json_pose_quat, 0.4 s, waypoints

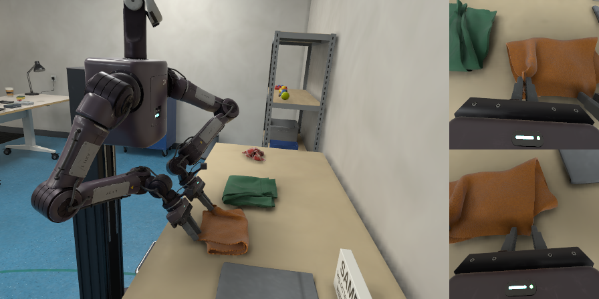R 293 -85 819, 61 0 -79, -1 -100 0, 30. L 313 76 843, 68 -1 -73, -1 -100 0, 6. Base. Camera 477 -1002 1417, -11 95 -29, 99 13 6
{"right": {"position": [0.293, -0.085, 0.819], "rotation": [0.000, 0.946, -0.004, 0.324], "gripper": 0.030}, "left": {"position": [0.313, 0.076, 0.843], "rotation": [0.003, 0.931, -0.004, 0.366], "gripper": 0.006}, "base": [0.000, 0.000, 0.000]}

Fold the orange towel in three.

{"right": {"position": [0.294, -0.079, 0.817], "rotation": [0.001, 0.946, -0.004, 0.325], "gripper": 0.014}, "left": {"rotation": [0.002, 0.930, -0.003, 0.367], "gripper": 0.004}}
